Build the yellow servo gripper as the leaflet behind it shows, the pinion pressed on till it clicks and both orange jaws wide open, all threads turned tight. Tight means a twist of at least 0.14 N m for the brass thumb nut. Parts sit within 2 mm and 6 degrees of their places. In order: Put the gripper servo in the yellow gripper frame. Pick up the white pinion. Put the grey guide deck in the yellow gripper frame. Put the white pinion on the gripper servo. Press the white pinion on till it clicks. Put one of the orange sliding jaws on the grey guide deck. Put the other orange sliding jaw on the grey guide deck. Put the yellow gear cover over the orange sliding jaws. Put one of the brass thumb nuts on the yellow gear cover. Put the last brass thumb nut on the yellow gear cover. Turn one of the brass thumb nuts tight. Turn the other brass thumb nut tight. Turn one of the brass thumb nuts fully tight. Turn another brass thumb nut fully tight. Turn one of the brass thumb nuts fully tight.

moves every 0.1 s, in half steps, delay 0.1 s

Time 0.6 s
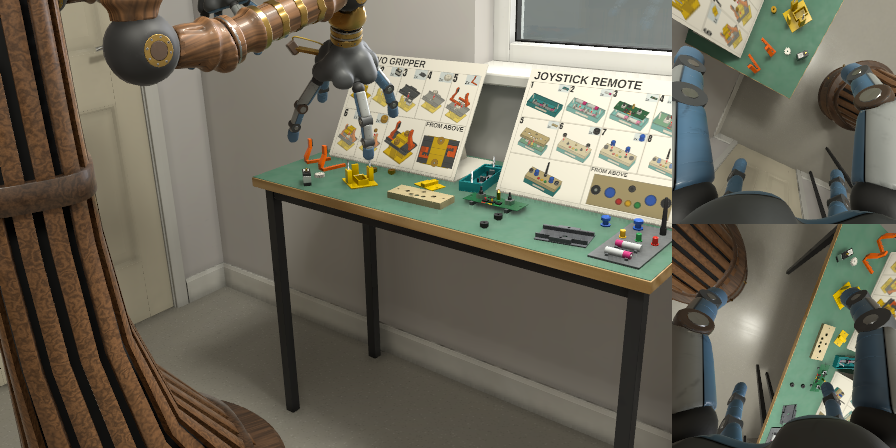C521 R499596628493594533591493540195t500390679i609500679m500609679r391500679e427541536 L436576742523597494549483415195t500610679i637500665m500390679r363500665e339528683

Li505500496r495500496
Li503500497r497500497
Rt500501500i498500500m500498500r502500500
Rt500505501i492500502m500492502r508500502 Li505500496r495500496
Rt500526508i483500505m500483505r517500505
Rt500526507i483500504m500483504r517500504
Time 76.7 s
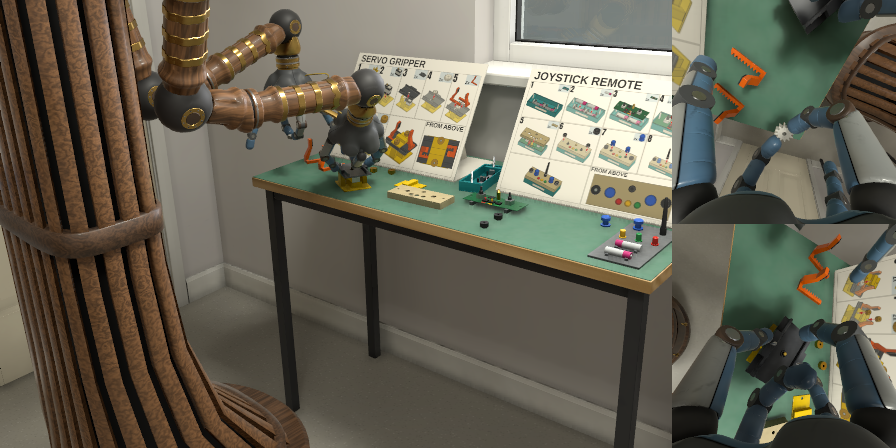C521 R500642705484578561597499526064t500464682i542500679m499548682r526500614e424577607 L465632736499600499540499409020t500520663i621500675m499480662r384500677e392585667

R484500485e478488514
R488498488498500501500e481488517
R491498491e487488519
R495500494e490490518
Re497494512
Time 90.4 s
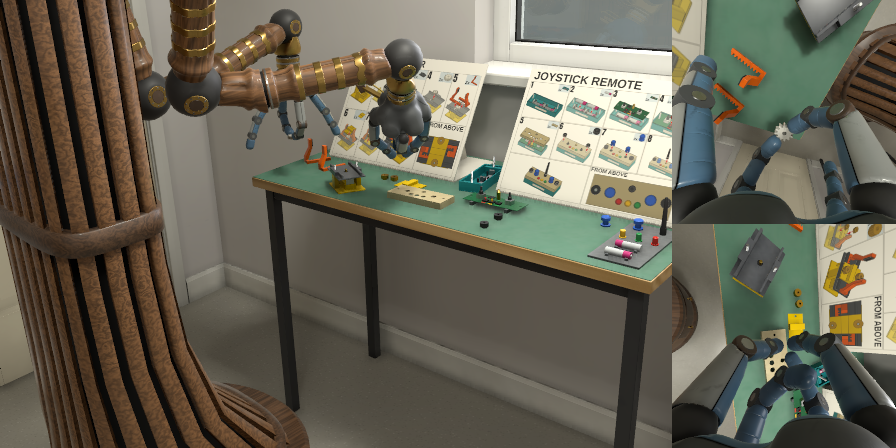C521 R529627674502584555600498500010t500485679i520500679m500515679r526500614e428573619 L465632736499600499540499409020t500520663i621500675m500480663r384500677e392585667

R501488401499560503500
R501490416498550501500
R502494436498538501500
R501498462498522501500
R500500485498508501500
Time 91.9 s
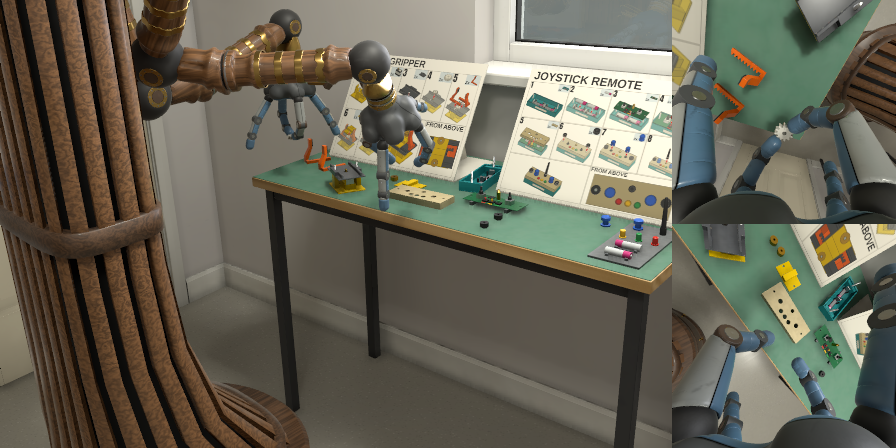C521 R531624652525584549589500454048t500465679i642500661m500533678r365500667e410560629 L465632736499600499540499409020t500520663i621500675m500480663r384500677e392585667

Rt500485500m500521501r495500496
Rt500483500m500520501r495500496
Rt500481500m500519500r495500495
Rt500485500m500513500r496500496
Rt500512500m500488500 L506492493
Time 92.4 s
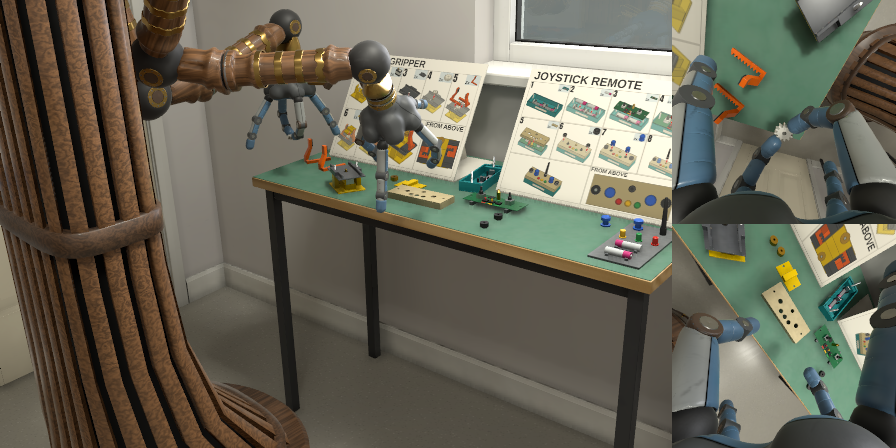C521 R531624652525584549589500454105t500438679i646500657m500562679r358500661e410560629 L465632736499600499540499409020t500520663i621500675m500480663r384500677e392585667

Rt500512500m500488500 L516484482500498500500
Rt500512500m500488500 L533478465499496498500
Rt500508500m500490500 L550476451498494496500
Rt500513500m500487500 L562480439498494496500
Rt500513500m500487500 L569490434500494496500
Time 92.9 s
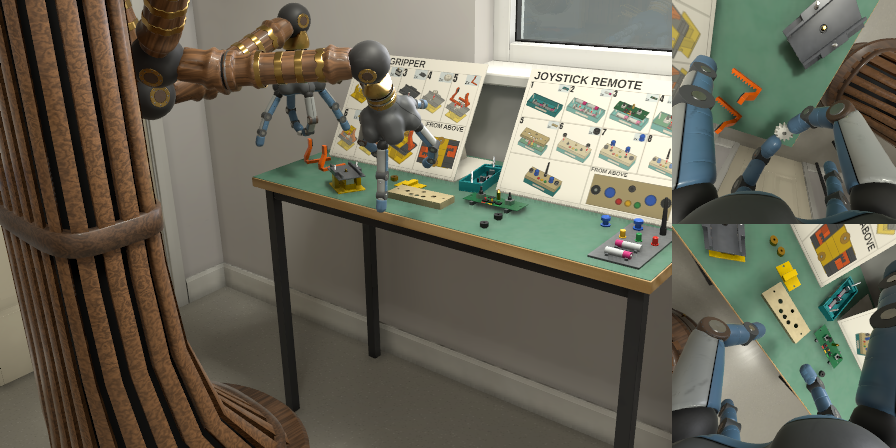C521 R531624652525584549589500454075t500453679i646500657m500548679r359500662e410560629 L474627728501600498544498410020t500520663i621500675m500480663r384500677e394584667

Rt500513499m500487499 L569498434500492496500
Rt500513499m500487499 L568502432498492496500
Rt500512500m500487500 L562512439498494496500
Rt500502499m500495498 L555530447500494496500
Rt500511495i496500503m500482492r498500498 L542546457
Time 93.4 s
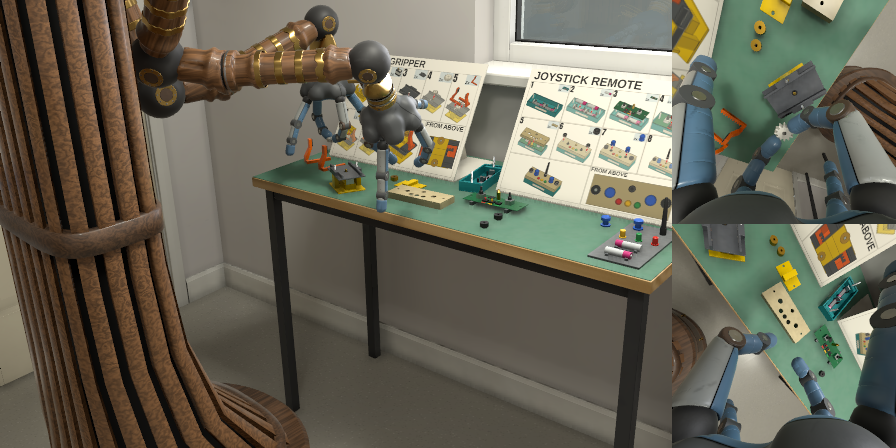C521 R531624652525584549589500454035t500474679i646500657m500529679r359500662e409560629 L493629710504600498550496413020t500520663i621500675m500480663r384500677e400583664

Rt500503500i499500500m500496500r495500496 L528558470498498496500
Rt500506498i498500501m500491497r496500497 L516552482498498496500
Rt500513493i495500504m500482490r500500499 L505534491
Rt500499501i502500499m500501501r497500497 L499516498t500494496m501507496
Rt500502499i498500502m500496498r501500501
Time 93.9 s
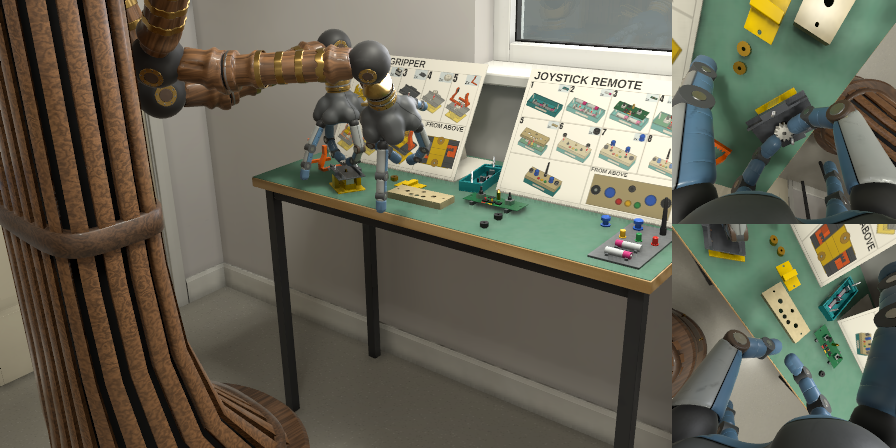C521 R531624652525584549589500454005t500486673i641500661m500510671r358500661e409560629 L499641704505600497552495414020t500520663i621500675m500480663r384500677e401583662

Rt500490506i504500497m500513508r496500497
Rm500510505
Rm500509505
hold
hold
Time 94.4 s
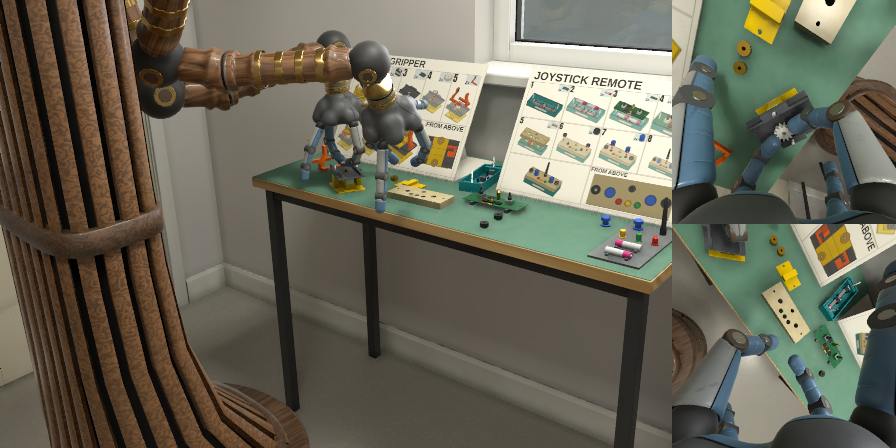C521 R531624652525584549589500454028t500476679i646500658m500523679r354500658e410560629 L499642704506600497551495414020t500520663i621500675m500480663r384500677e401583662

hold
L499500498503500501500
L498502496503498501500
L498506496503498501500
L499508498503498501500
L500508500
L500506500
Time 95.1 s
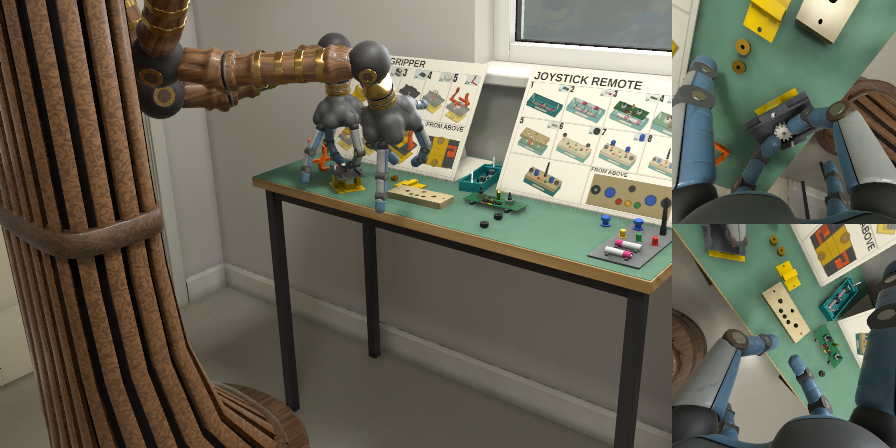C521 R531624652525584549589500454028t500476679i646500658m500523679r354500658e410560629 L499643704505600500553497415020t500520663i621500675m500480663r384500677e400583662

L499506498
L499508498
L497506499
L497502499
L499502498
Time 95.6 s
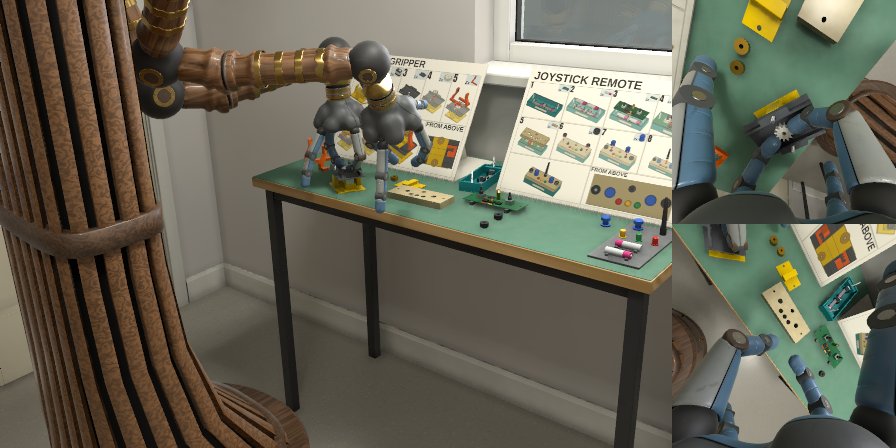C521 R531624652525584549589500454028t500476679i646500658m500523679r354500658e410560629 L499645704505600500553497415020t500520663i621500675m500480663r384500677e400583662

hold
hold
L499498498
hold
hold
hold
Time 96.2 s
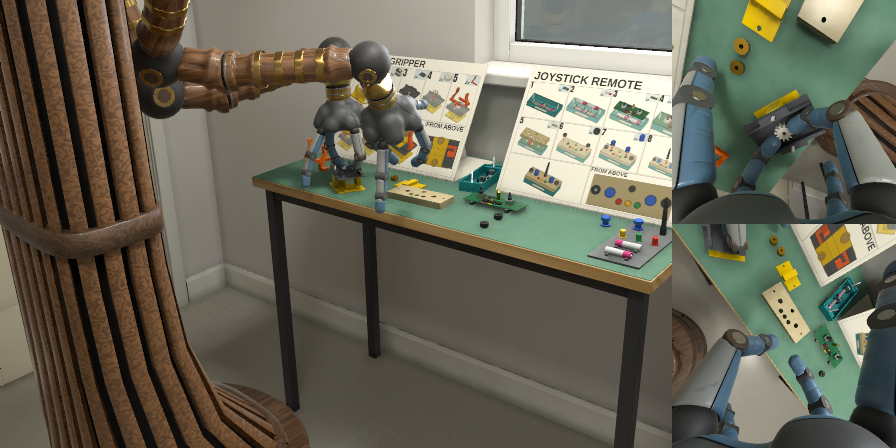C521 R531624652525584549589500454028t500476679i646500658m500523679r354500658e410560629 L499645704505600500553497415020t500520663i621500675m500480663r384500677e400583662

hold
Lt500497498m500505497
Lt500499500m500501500
Lt500501500m500499500
Lt500502500m500498500
Lt500503500m500498500
Lt500503500m500497500
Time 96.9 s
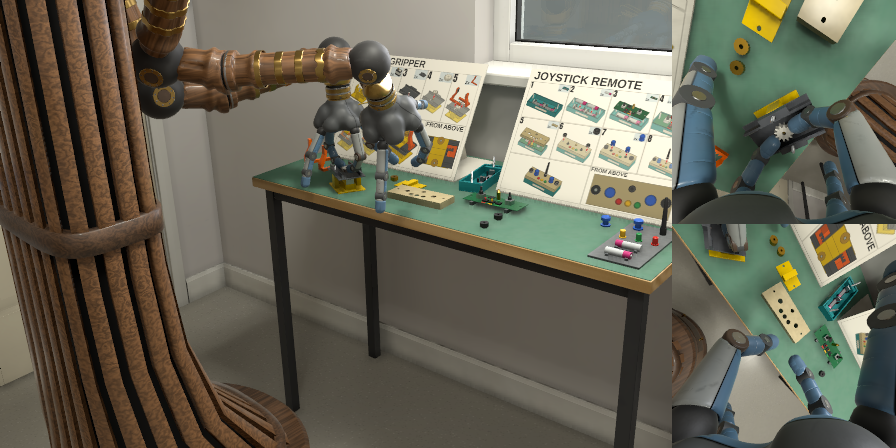C521 R531624652525584549589500454028t500476679i646500658m500523679r354500658e410560629 L499645704505600500553497415023t500521663i621500675m500478663r384500677e400583662

Lt500504500i509500494m500494500r489500494
Li514500491m500496500r483500491
Li515500490r480500488
Li515500489r484500489
Li511500491r488500490
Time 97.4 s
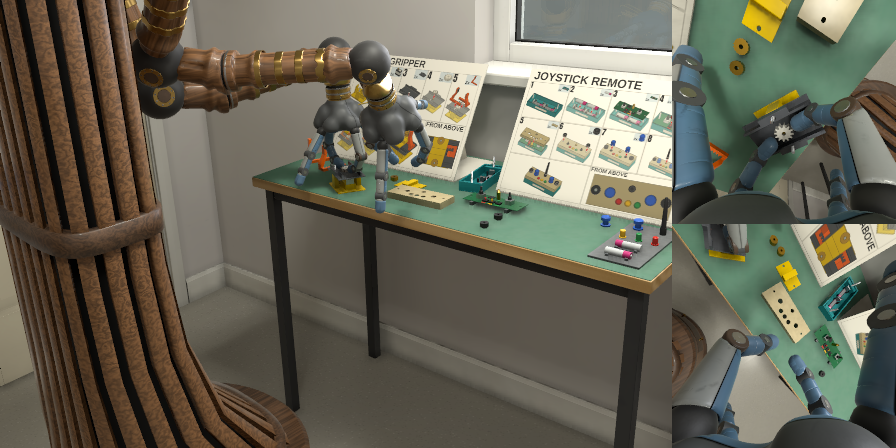C521 R531624652525584549589500454028t500476679i646500658m500523679r354500658e410560629 L499645704505600500553497415033t500526663i636500666m500474663r366500667e400583662

Li508500494m500500499r491500493
hold
Lr497500498
hold
L499496498i501500499
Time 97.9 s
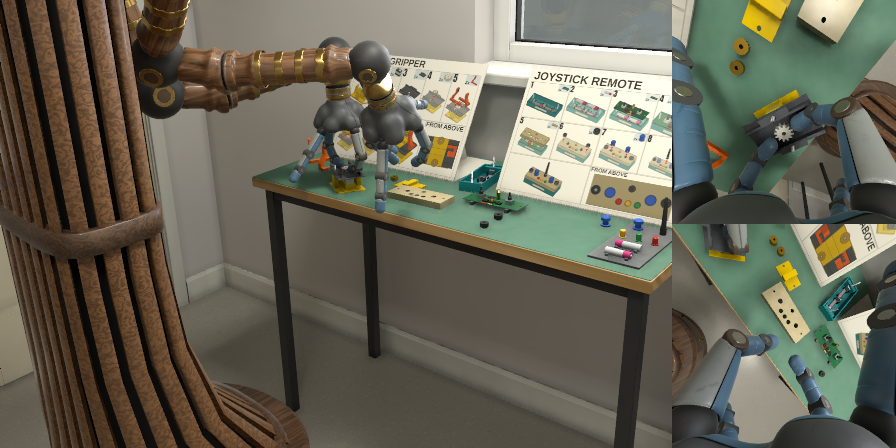C521 R531624652525584549589500454028t500476679i646500658m500523679r354500658e410560629 L499645704505600500553497415033t500526663i645500659m500474663r355500658e400583662

L497490499
L497486499i502500498
L499484498
L499486498
hold
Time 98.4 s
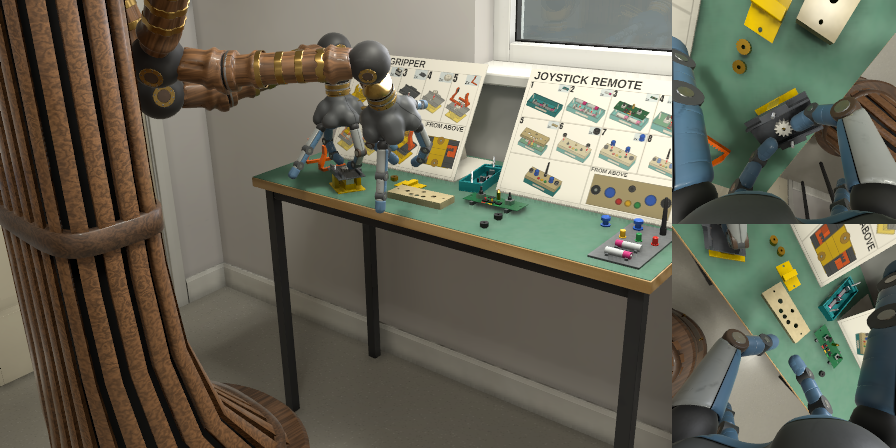C521 R531624652525584549589500454028t500476679i646500658m500523679r354500658e410560629 L499642704505600500553497415033t500526663i644500659m500474663r354500658e400583662

hold
hold
L498500501501500506500t500495500i502500498m500505500
L498502501502500510500
Lt500495500m500505500
L499500498501500502500t500495500m500505500
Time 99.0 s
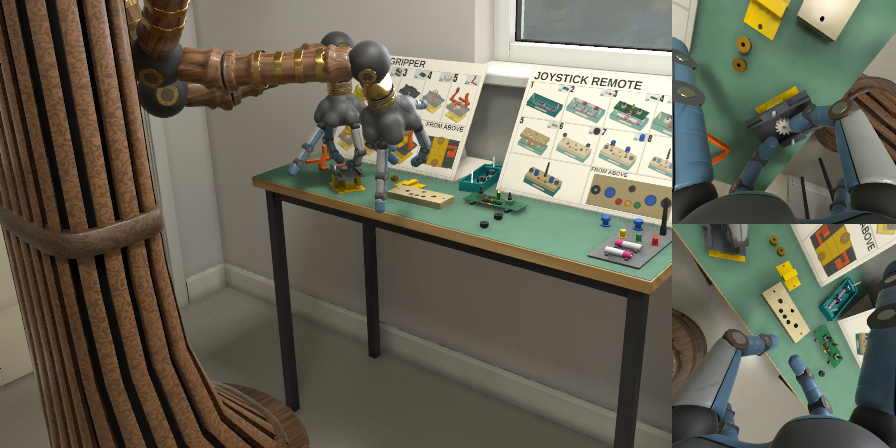C521 R531624652525584549589500454028t500476679i646500658m500523679r354500658e410560629 L498642704501600500553500415026t500522663i643500660m500477663r354500658e403582662

Lt500495500m500505500
L499500498t500495500m500505500
Lt500495500m500505500
Lt500496500m500505500
L499500498t500499499m500502499
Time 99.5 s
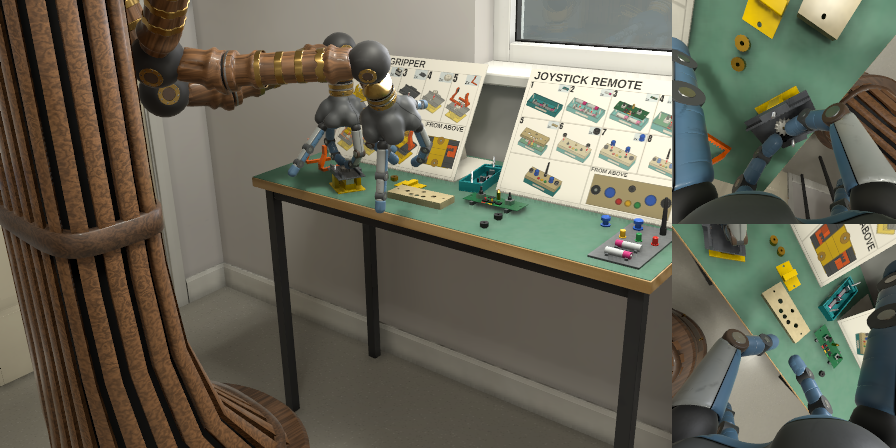C521 R531624652525584549589500454028t500476679i646500658m500523679r354500658e410560629 L498643704500600501553501415011t500515663i643500660m500484663r354500658e403582662

L499502498t500495497i500500499m500508495r503500502
L499504498t500499499i503500497m500502499r501500500
L497504499t500496498i501500499m500505497r503500503
L497504499t500495497i498500501m500507495r506500505
L499506498t500501501i505500496m500499501r498500499
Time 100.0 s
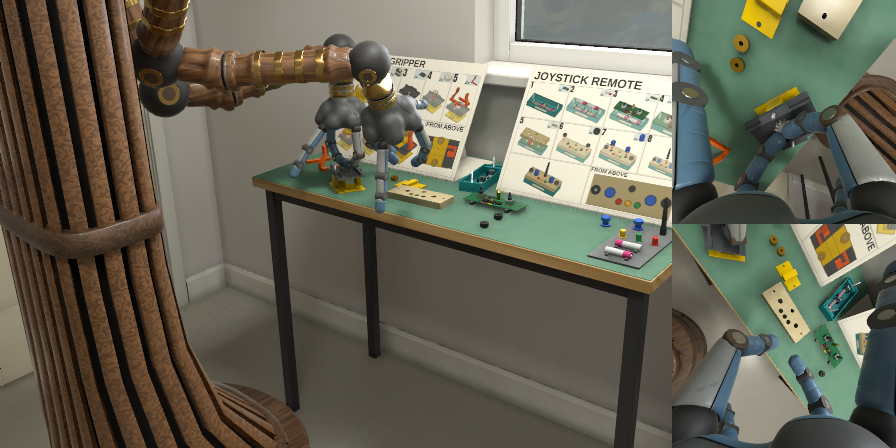C521 R531624652525584549589500454028t500476679i646500658m500523679r354500658e410560629 L498644704500600501553501415001t500510661i641500662m500490660r356500659e403582662

L499506498t500503503i507500494m500497504
L499506498t500504503i510500491
L499508498t500504504i505500496m500497503
L497512499t500505504m500496503r498500498
L497514499t500505505m500496504
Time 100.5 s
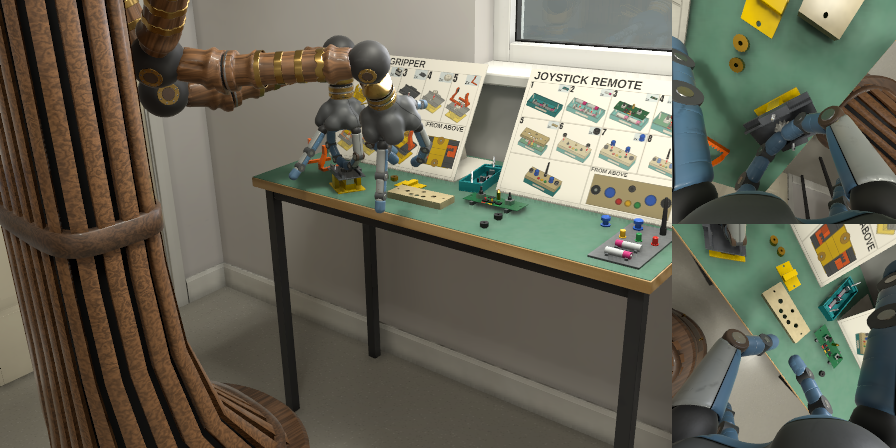C521 R530624652525584549589500454028t500476679i646500658m500523679r354500658e410560629 L498645704500600501553500415000t500509660i645500659m500491660r356500659e403582662

L497516499t500506506m500495505
hold
Lt500507507m500494506
L497508497m500493507
L497500497t500508508
L498494496t500509508m499493507
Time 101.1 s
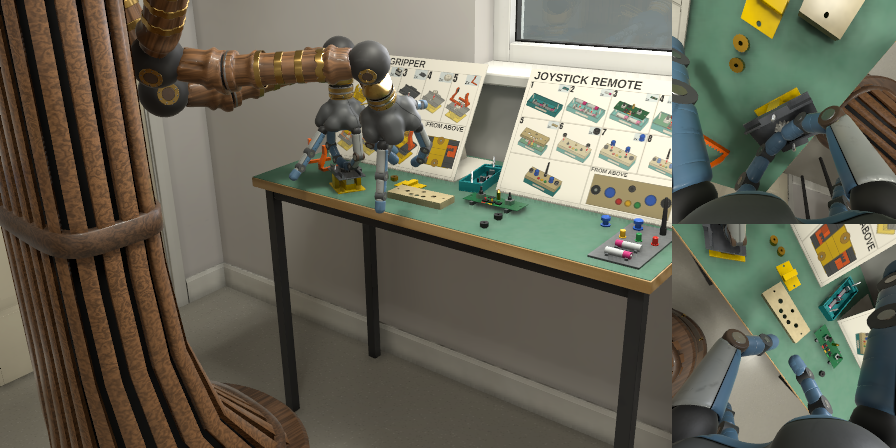C521 R531624652525584549589500454028t500476679i646500658m500523679r354500658e410560629 L498645704500600501553500415000t500509660i646500658m500491660r356500659e403582662

L498490496m499493506
L499492498
hold
Lt500501501m500499500
Lt500499500m500500499
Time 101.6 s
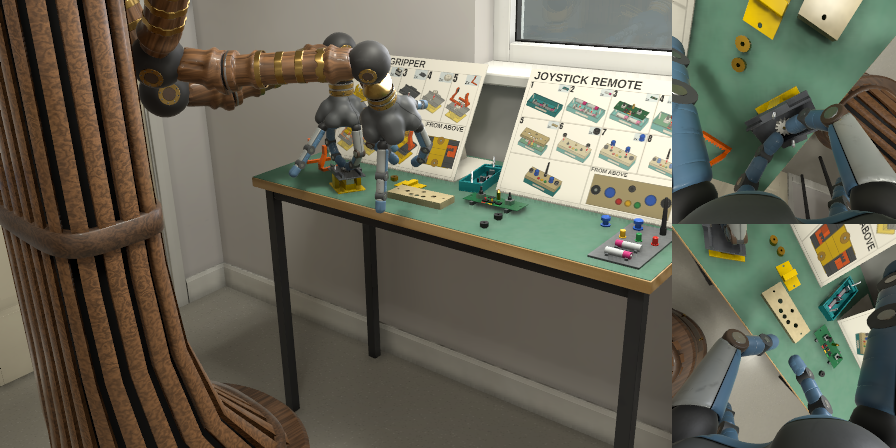C521 R531624652525584549589500454028t500476679i646500658m500523679r354500658e410560629 L498643704500600501553500415013t500517667i646500658m499484667r356500659e403582662

Lt500498499m501502498
Lt500498498m501504497
Lt500498497m500504497e499500512
Lt500497497
Le497500517
hold
L497498499e497500517
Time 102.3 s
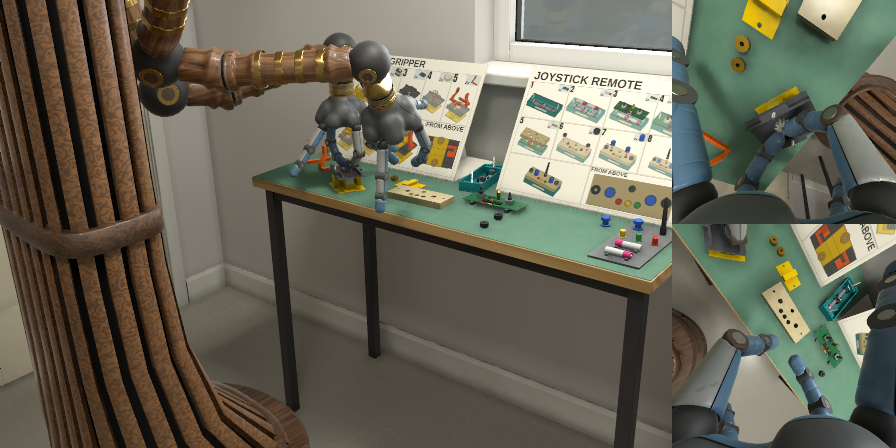C521 R531624652525584549589500454028t500476679i646500658m500523679r354500658e410560629 L498643704500600501553501415005t500513664i646500658m500488663r356500659e402582665

Le496500520
hold
Le498498514
hold
Le497498517
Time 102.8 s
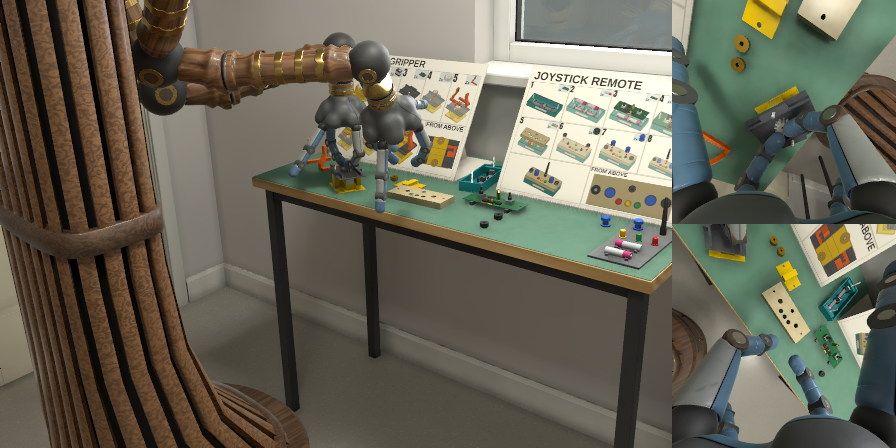C521 R531624652525584549589500454028t500476679i646500658m500523679r354500658e410560629 L498643704500600501553501415004t500512663i646500658m500488663r356500659e401583668

hold
Le498498519
hold
Le498498519
hold
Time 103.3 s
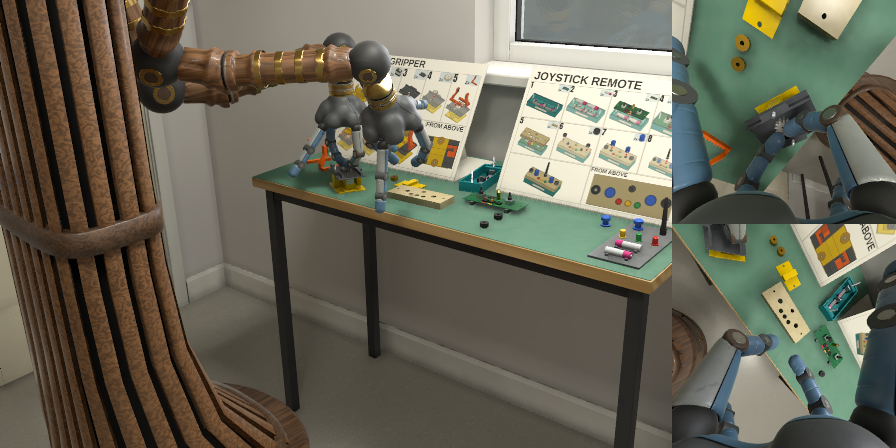C521 R531624652525584549589500454028t500476679i646500658m500523679r354500658e410560629 L498643705500600501553501415004t500512663i646500658m500488663r356500659e399582672

Le498498519
hold
Le498498521
Le498496525
Le497496523
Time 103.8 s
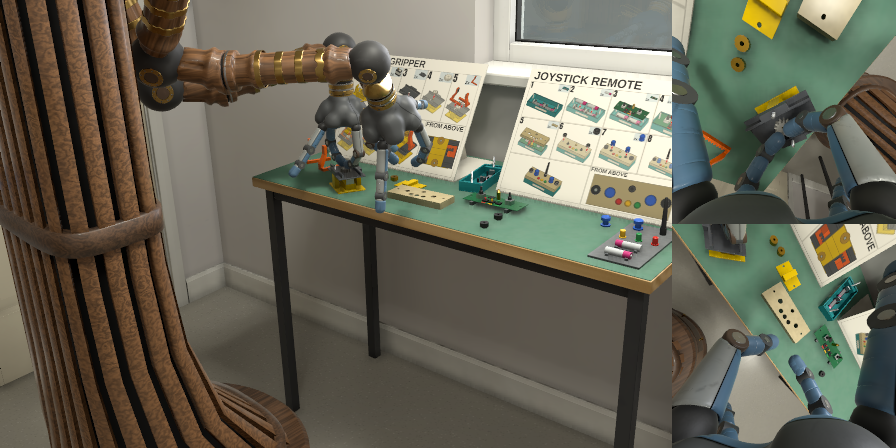C521 R531624652525584549589500454028t500476679i646500658m500523679r354500658e410560629 L498643704500600501553501415004t500512663i646500658m500488663r356500659e398582676

Le498496521
L501498497e499496522
L501498497e498496525
Le498494525
Le498494525
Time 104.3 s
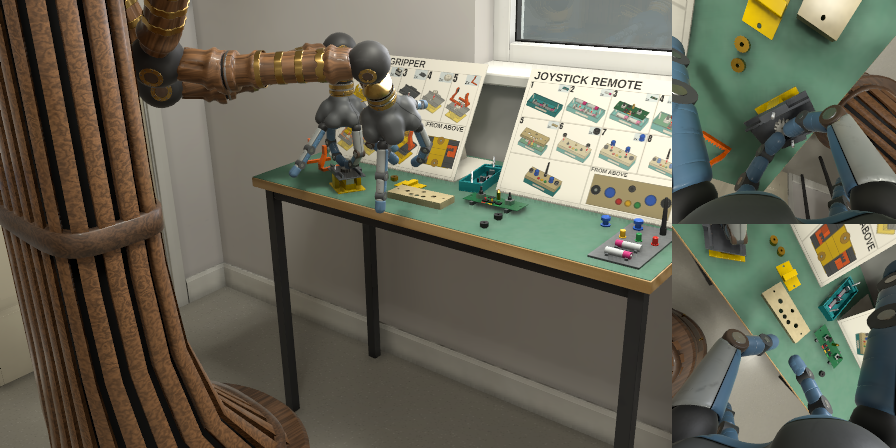C521 R531624652525584549589500454028t500476679i646500658m500523679r354500658e410560629 L498643704500600501553501415004t500512663i646500658m500488663r356500659e397581682

Le497494528
Le498492529
Le498492529
Le499490531
Le499490536
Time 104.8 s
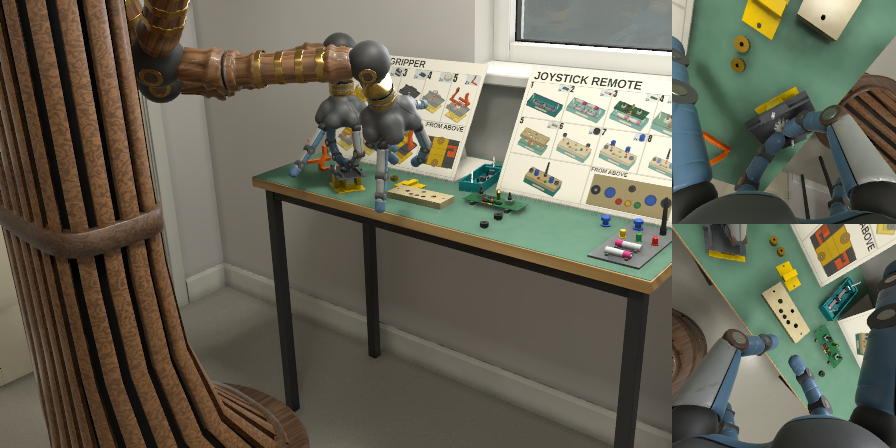C521 R531624652525584549589500454028t500476679i646500658m500523679r354500658e410560629 L498643704500600501553501415004t500512663i646500658m500488663r356500659e395580689

Le499488536
Le499486538
Le500484539
Le499484542
Le502482543
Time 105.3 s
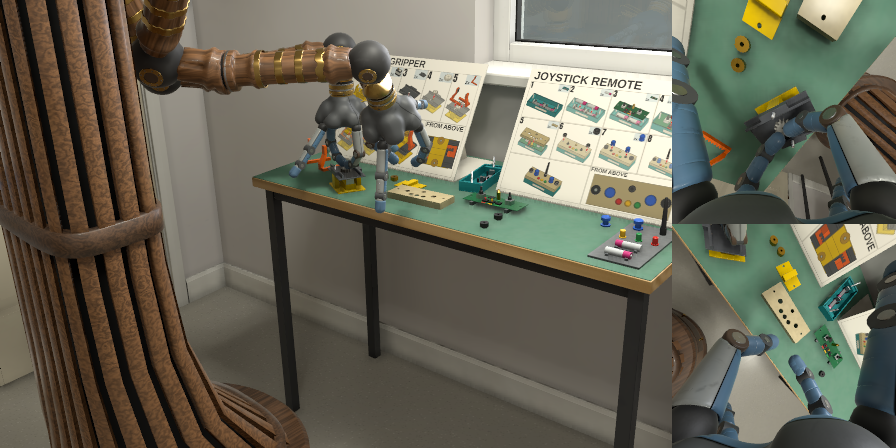C521 R531624652525584549589500454028t500476679i646500658m500523679r354500658e410560629 L498643704500600501553501415004t500512663i646500658m500488663r356500659e394577698

Le502478543
Le503476545
Le505476544
Le505474546
Le507472545
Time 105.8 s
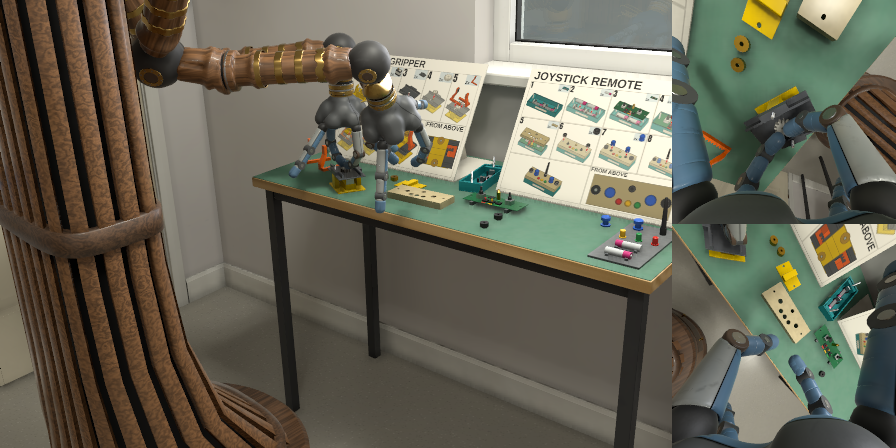C521 R531624652525584549589500454028t500476679i646500658m500523679r354500658e409560629 L498643704500600501553501415004t500512663i646500658m500488663r356500659e394571710

Le507470545
Le509468544
L499498498e511466543
Le513464543
L499494498t500505500m500495500e509470535
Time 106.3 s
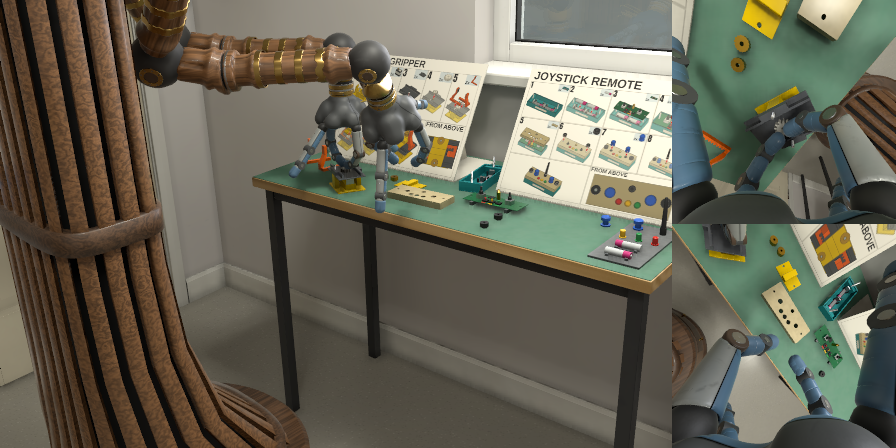C521 R531624652525584549589500454028t500476679i646500658m500523679r354500658e409560629 L498643704500600501553501415004t500512663i646500658m500488663r356500659e396563722

L498484501t500511500m500489500
L491470509499500498500t500515500m500484500
L479454522501498497500t500516500m500482500
R494498505500502500500 L466444537502496495500t500512501m500487501e457490526
R488500521498504501500 L458438548504494494500e443486530
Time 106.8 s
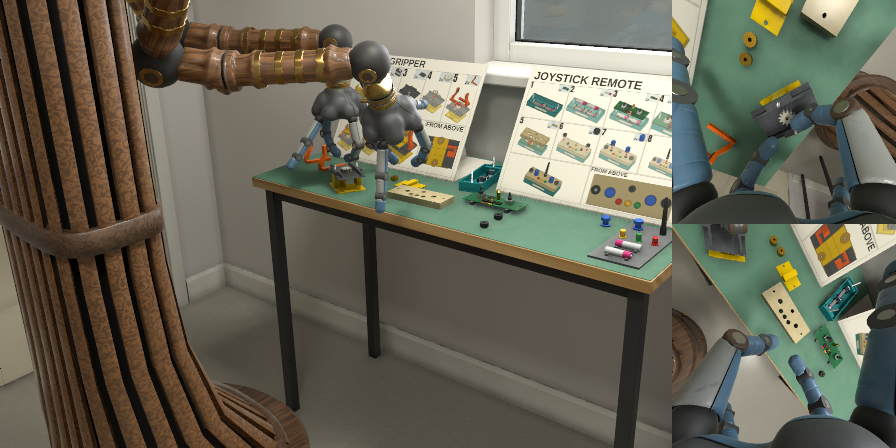C521 R531624652525584549589500454028t500476679i646500658m500523679r354500658e409560629 L496637707501600502553501415035t500528663i646500658m500473663r356500659e394559728

R476502544496508502500 L450444555504494494500e437488526
R464504567496512502500 L446458560506494493500e431490522
R457504583496514502500 L442474566506494493500e424492517
R452504588495514502500 L438488572506492493500e418492509
R452504588495516502500 L435496575507492492500e416492503
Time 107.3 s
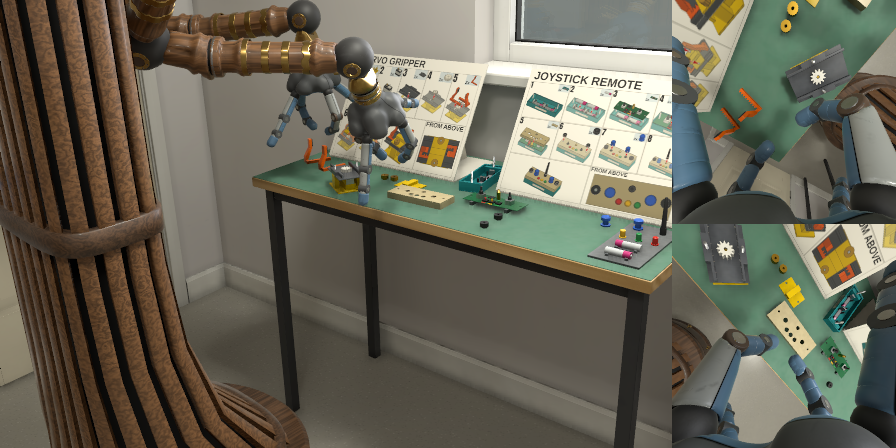C521 R523625666527585544585501447028t500476679i646500658m500523679r354500658e401550636 L483624724509599506558500419049t500535664i646500658m500466664r356500659e373556735

R452504588496516502500 L435498574509492491500e415490501
R452504588496516502500 L435498574507492492500e418488498
R452504588495516502500 L435498574507492492500e421488494
R455504589495516502500 L435500574507492492500e422486492
R454504587496516502500 L436498573509492491500e425486490
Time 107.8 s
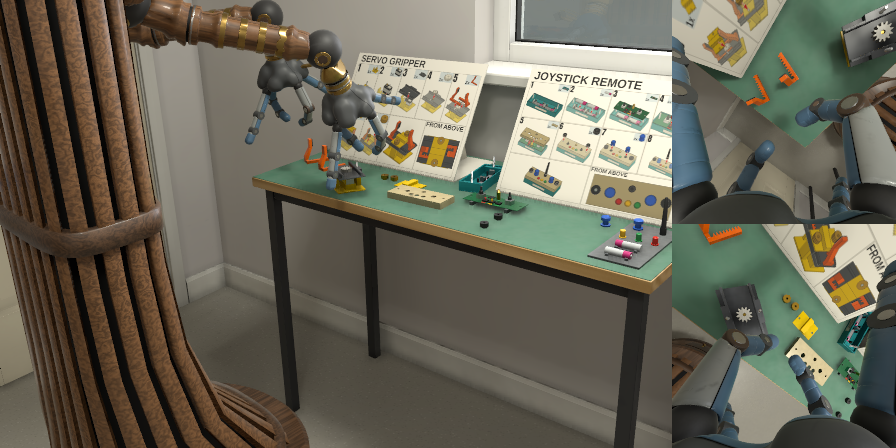C521 R510627691531588536576500434028t500476679i646500658m500523679r354500658e392530647 L465624746517598514564500423049t500535664i646500658m500466664r356500659e349554735

R454502587497516503500 L437496575509492491500e428484487
R452504588495514504500 L435498574509492491500e433484484
R452504588495514504500 L435500574509492491500e435478488
R454504587497516503500 L435500574507492492500e438468495
R454502587497516503500 L435500574507492492500e444472493
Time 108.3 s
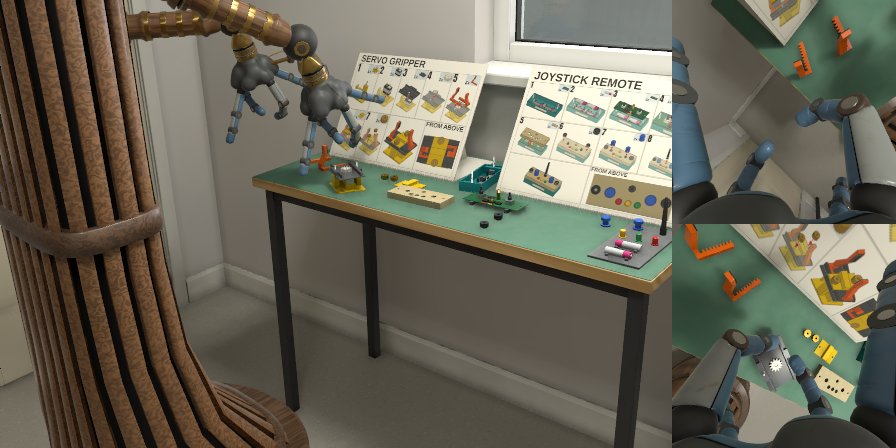C521 R498629717532591527565500424028t500476679i646500658m500523679r354500658e395510659 L447624768524594524570500428049t500535664i646500658m500466664r356500659e328549731

R452502588497514503500 L436502573509492491500e451484483
R457502583497514503500 L437510570510492493500e457492478
R463508569498512505500 L440516567510492493500e465494476
R473512547499508503500 L450518555508494494500e474498481
R487512524501506502500 L465514538506496495500e483500488
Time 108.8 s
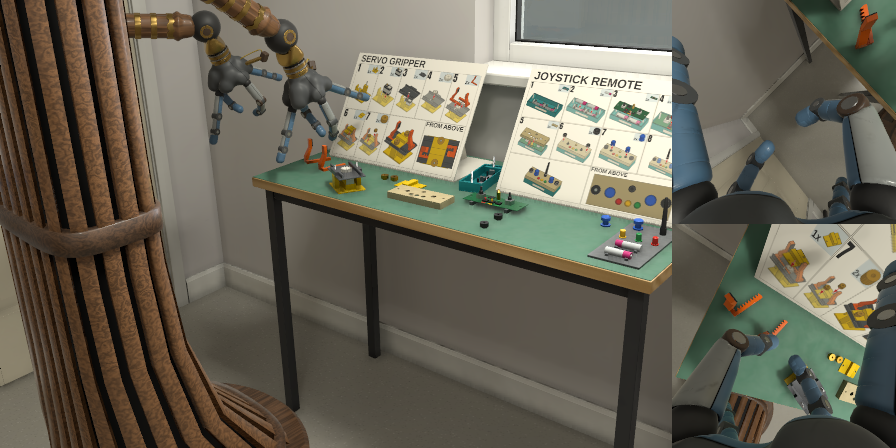C521 R486631741532593520554500416028t500476679i646500658m500523679r354500658e404503667 L430626789529590533575500434049t500535664i646500658m500466664r356500659e315544727

R494508505 L479506521e492500493
R501502497 L490500507
hold
hold
R499498498
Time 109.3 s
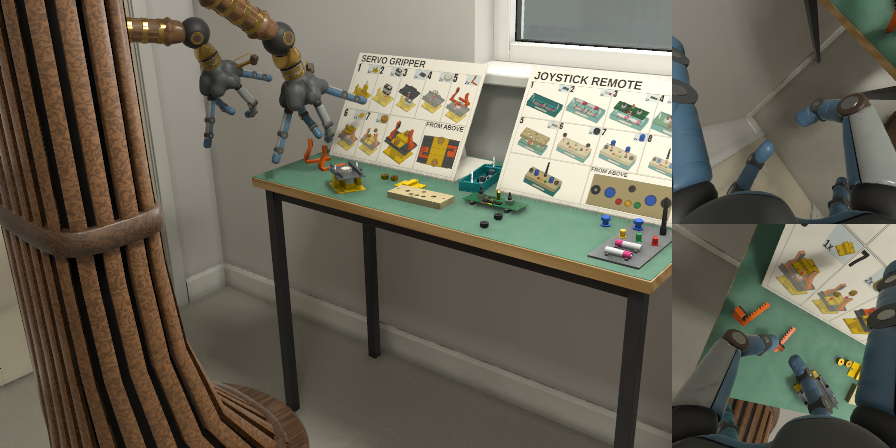C521 R484633744532593519551500414028t500476679i646500658m500523679r354500658e406506666 L424629795530588536576500435049t500535664i646500658m500466664r356500659e312544724

hold
hold
hold
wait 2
R500496496 L503496497
hold
